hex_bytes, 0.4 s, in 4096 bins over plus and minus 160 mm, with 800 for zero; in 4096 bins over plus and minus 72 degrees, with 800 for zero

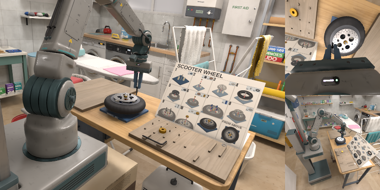R 8 323 980, 0 100 -1, -96 0 27, 8. Base. Camera 482, 4 35 94, 99 -10 0

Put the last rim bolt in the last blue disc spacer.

699BB082280280346FFF2800800800
